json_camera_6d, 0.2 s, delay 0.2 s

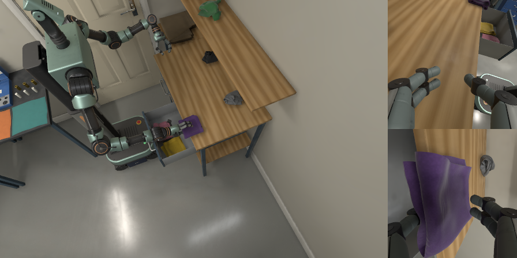R -38 -8 1482, 80 -16 58, 42 -54 -73, 69, tips 0 -49 146, 12 37 147, -12 37 146. L -212 -584 1682, 38 87 31, -83 47 -31, 39, tips 0 28 145, 12 -28 146, -12 -27 147. Base. Camera 2148, -6 -44 -90
{"right": {"position": [-0.038, -0.008, 1.482], "rotation": [-0.428, -0.826, 0.366, 0.422, -0.541, -0.727], "gripper": 0.069, "thumb": [0.000, -0.049, 0.146], "index": [0.012, 0.037, 0.147], "middle": [-0.012, 0.037, 0.146]}, "left": {"position": [-0.212, -0.584, 1.682], "rotation": [0.412, 0.137, -0.901, -0.827, 0.471, -0.307], "gripper": 0.039, "thumb": [0.000, 0.028, 0.145], "index": [0.012, -0.028, 0.146], "middle": [-0.012, -0.027, 0.147]}, "base": [0.000, 0.000, 0.000]}

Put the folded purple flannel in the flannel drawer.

{"right": {"position": [-0.041, -0.007, 1.481], "rotation": [-0.428, -0.826, 0.367, 0.422, -0.542, -0.727], "gripper": 0.062, "thumb": [0.000, -0.049, 0.146], "index": [0.012, 0.029, 0.147], "middle": [-0.012, 0.029, 0.147]}, "left": {"position": [-0.212, -0.584, 1.682], "rotation": [0.412, 0.137, -0.901, -0.827, 0.471, -0.307], "gripper": 0.039, "thumb": [0.000, 0.028, 0.145], "index": [0.012, -0.028, 0.147], "middle": [-0.012, -0.027, 0.147]}, "base": [0.000, 0.000, 0.000]}
